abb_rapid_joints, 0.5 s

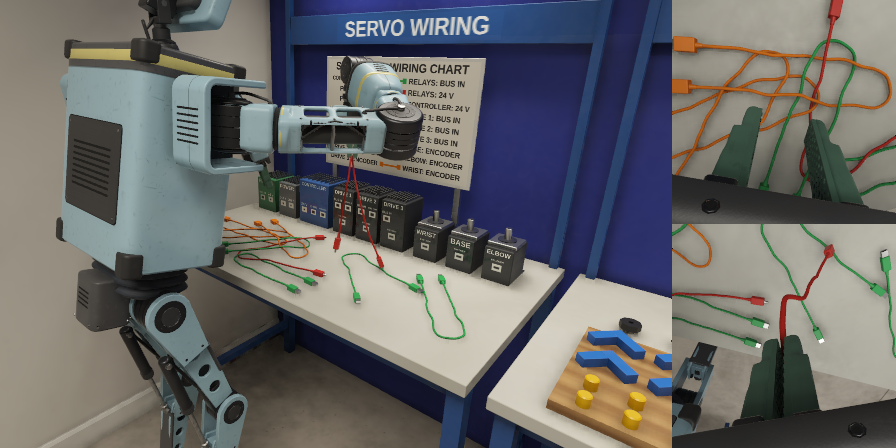R joints 97 49 -65 110 98 -115 31, 408 -259 335, -9 -4 -100, 51 -86 -1, 3. L joints 108 30 -106 123 71 -70 69, 393 67 194, 27 -14 -95, -47 -88 0, 34. Torso joints 499. Base. Camera -543 -988 566, 73 60 -34, 64 -77 2
T_ROB_R: MoveAbsJ [97.0,49.1,-65.5,109.6,97.6,-114.9,30.8], vmax, fine, tool0;
T_ROB_R: g_MoveTo 3.3;
T_ROB_L: MoveAbsJ [108.2,30.4,-105.7,123.4,70.6,-69.7,69.3], vmax, fine, tool0;
T_ROB_L: g_MoveTo 33.7;
Set_torso [498.7];
Set_base [0.0,0.0,0.0];

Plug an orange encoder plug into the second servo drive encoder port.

T_ROB_R: g_MoveTo 0.0;
Set_base [-0.2,-0.1,0.0];
